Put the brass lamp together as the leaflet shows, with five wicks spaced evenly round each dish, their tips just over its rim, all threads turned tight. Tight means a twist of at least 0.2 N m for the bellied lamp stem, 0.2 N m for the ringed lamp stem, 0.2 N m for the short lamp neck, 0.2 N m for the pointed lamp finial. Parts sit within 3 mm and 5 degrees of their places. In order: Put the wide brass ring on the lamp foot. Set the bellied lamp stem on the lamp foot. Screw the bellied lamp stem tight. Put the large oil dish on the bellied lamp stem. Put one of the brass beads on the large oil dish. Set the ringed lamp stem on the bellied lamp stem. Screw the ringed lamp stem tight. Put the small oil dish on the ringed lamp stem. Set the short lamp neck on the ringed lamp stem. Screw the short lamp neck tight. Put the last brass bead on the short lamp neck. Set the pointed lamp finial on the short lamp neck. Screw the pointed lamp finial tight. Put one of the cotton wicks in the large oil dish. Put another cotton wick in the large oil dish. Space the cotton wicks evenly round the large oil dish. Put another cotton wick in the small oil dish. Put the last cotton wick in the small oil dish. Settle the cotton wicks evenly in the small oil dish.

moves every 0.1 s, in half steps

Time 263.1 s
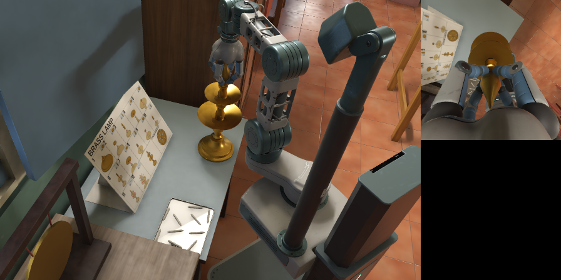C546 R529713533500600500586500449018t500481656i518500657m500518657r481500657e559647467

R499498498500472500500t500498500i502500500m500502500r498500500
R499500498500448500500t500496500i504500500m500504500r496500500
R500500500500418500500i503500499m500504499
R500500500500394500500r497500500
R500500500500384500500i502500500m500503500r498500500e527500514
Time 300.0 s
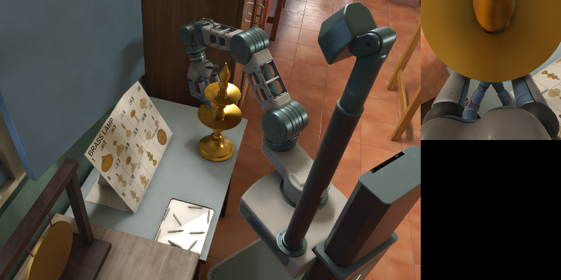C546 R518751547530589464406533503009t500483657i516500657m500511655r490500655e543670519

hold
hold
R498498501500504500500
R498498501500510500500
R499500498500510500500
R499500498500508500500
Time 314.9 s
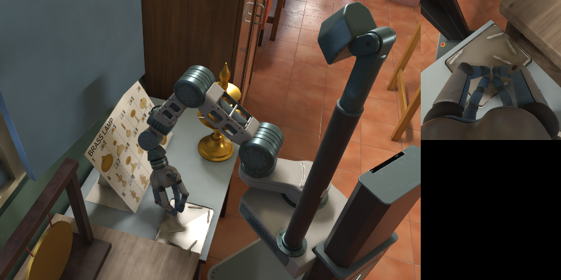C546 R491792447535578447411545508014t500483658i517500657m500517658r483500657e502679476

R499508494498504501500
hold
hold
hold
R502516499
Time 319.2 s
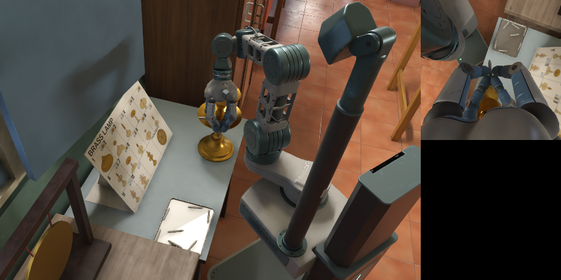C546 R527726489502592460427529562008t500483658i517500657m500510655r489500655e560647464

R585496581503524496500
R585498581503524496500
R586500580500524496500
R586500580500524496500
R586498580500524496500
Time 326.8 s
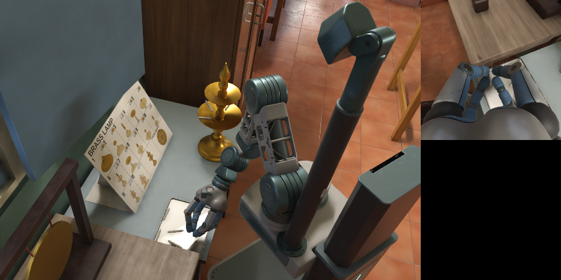C546 R508784422456569443475552582014t500483657i517500658m500517658r483500657e549671461

R500558500503500501500
R501530502
hold
hold
R500500500
hold
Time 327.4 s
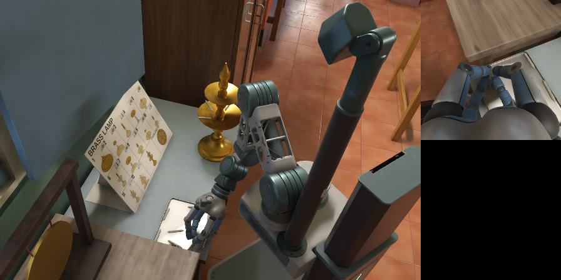C546 R508792422456570444475551582014t500483657i517500658m500517657r483500657e547679466

hold
hold
R500514500
R502528499
R500528500
R500520500
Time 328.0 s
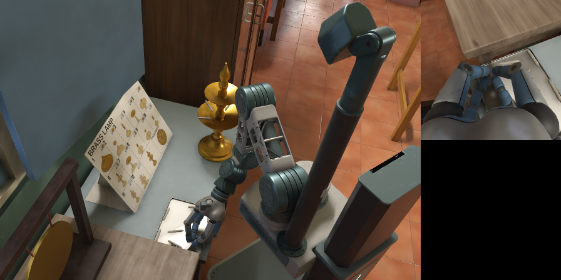C546 R508797421456569443475551582014t500483657i517500658m500517657r483500657e545683469

R500510500
hold
hold
Rm500489494r511500494
hold
Rm500491495r509500495
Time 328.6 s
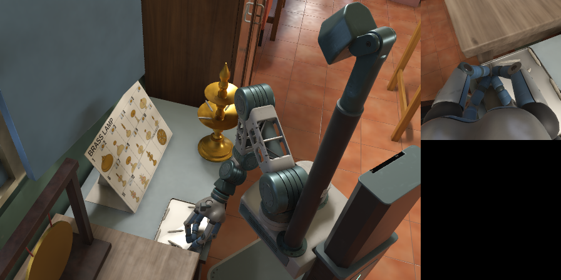C546 R508798422456570444475551582009t500483657i517500658m500511655r489500655e545685469

Rm500495498r505500498
Rm499496498r505501498
Rm499496498r505501497
Rm499496498r505501497
hold
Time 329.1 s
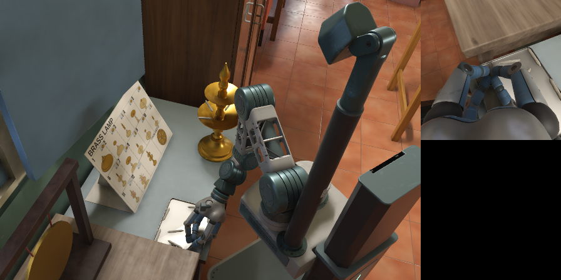C546 R508798422456570444475551582009t500483657i517500658m500511655r489500655e545685469

hold
R500478500e506478481
R502452504
R504432518499502498500
R504428536499506494500e529424455
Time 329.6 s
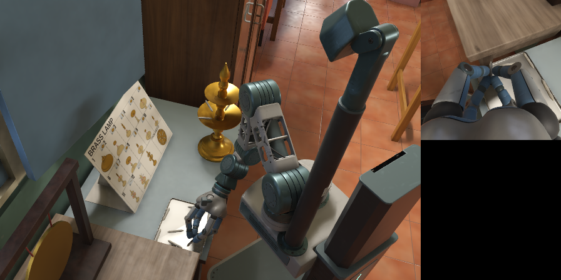C546 R508789423456570444476551583009t500483657i517500658m500511655r489500655e548675465

R505436560500510491500e534434452
R510446580499512489500e531452469
R512454597498516487500
R511462604499518485500
R513464603499518485500
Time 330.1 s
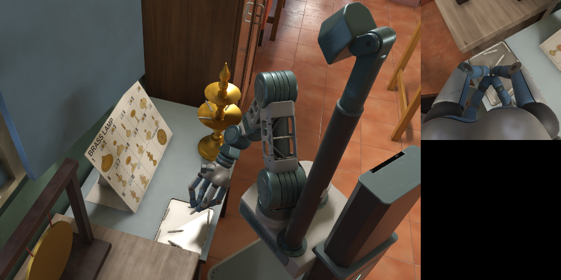C546 R511775445457575450492552585009t500483657i517500658m500511655r489500654e555662457

R513462603500518487500
R517462603500518487500
R524464598500518487500
R533466593501522488500
R542466589501524488500
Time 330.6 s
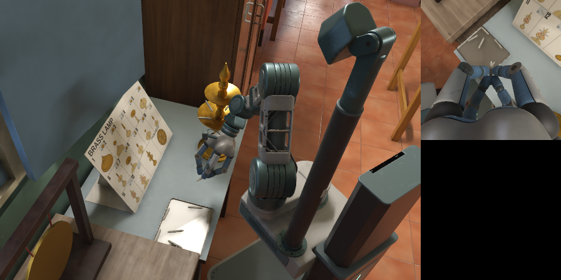C546 R516765471458580458514552585009t500483657i517500658m500511655r489500654e557657460

R551468584504526489500
R560470580504528489500
R569470573502530490500
R577470571503530492500
R579470570503530492500
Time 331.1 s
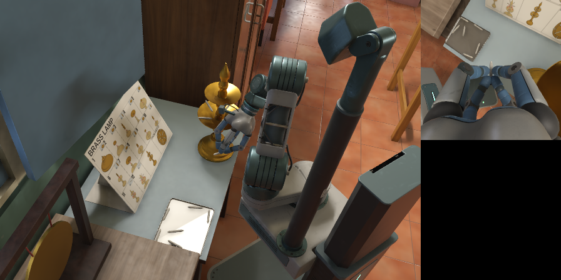C546 R533757493456585472540547579009t500483657i517500658m500511655r489500654e561654461

R577470569503532492500e512486519
R570468570504534496500e508484521
R563466574507534496500
R544460576512536496500
R526458579517538498500
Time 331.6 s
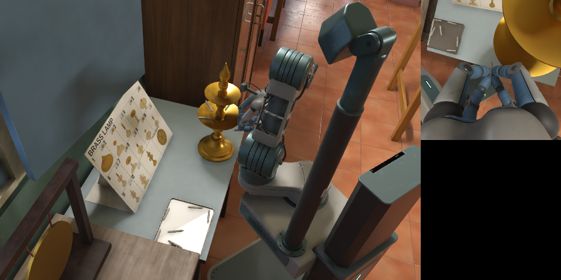C546 R551747513454588491565540564009t500483657i517500658m500511655r489500654e564651465

R507470568518534500500
R496488551514524502500
R489502532510514502500
R487512520504510500500
R487520513503506501500
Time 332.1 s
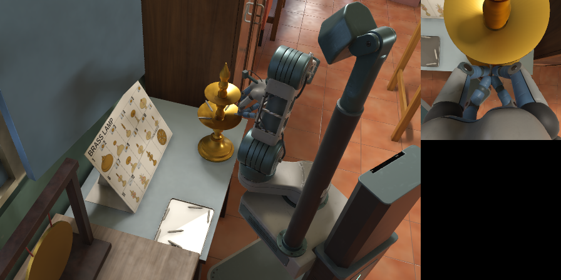C546 R550745526454588510577534554009t500483657i517500658m500511655r489500654e563650465

R483524511503502501500
R483526506
R484526503
R490516503
R496506502
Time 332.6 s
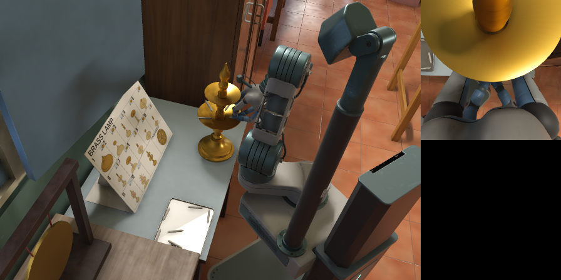C546 R546751528453588511577534553009t500483657i517500658m500511655r489500654e563651467

hold
hold
hold
Rm500505500r495500500
hold
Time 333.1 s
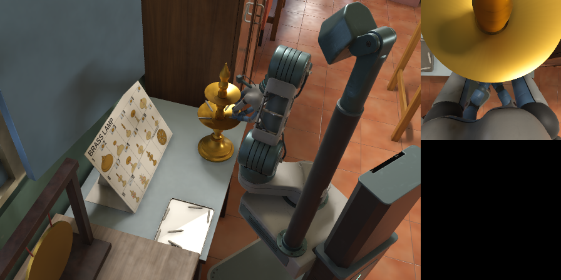C546 R546751528453588511577534553009t500483657i517500658m500511654r489500654e563651467

Rm500505500r495500500
Rm500505500r495500500
Rm500505500r495500500
Rm500505499r495500499
Rm500505499r495500499
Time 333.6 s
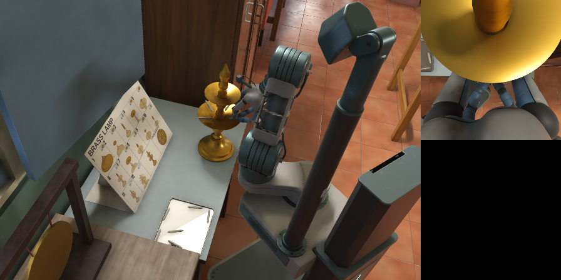C546 R546751528453588511577534553015t500483657i517500658m500517653r483500653e563651467

Rm500506500r494500500
Rm500506502r494500502
Rm500504503r496500503
Rm500499502r501500502
hold
R500500500m500504504r496500505
